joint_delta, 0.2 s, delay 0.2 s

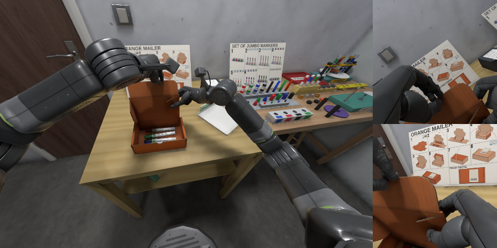R joints 62 33 -36 102 61 -62 65, 591 -61 947, 2 79 -62, 100 -2 1, 5, tips 13 36 124, 24 56 125, 7 56 125, -10 43 56, -22 42 51. L joints 97 22 -66 105 37 -80 65, 588 -15 1055, 44 -21 -88, -86 18 -47, 1, tips 16 -46 122, 24 -60 127, 6 -63 126, -10 -41 62, -22 -39 56. Torso joints 185. Base. Head -12 36. Camera 155 -18 1269, 68 -17 -71, -21 -98 3

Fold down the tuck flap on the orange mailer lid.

R502499500499501499500510t500494500i500507500m500507500r500500501l500500501 L494494489492510497493499t500499499i499509497m500507497r500500500l500500500 T499 E500500
